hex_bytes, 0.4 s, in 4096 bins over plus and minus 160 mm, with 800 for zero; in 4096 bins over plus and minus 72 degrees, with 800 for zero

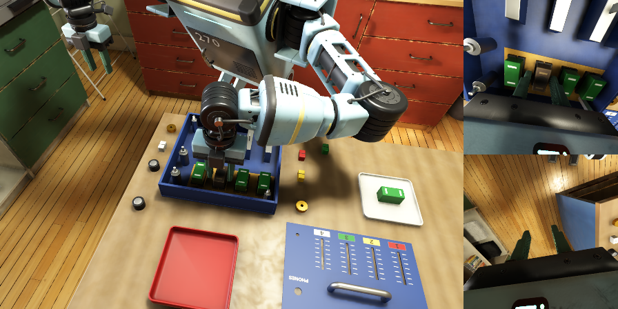R -372 471 731, 1 100 0, 96 -1 -27, 42. L -16 550 411, 0 100 1, 98 0 -18, 37. Base. Camera 1420, 2 76 65, 100 -2 0

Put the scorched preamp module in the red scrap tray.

8008008008008008009DF7FE7FF7E7800800800FF1800800800
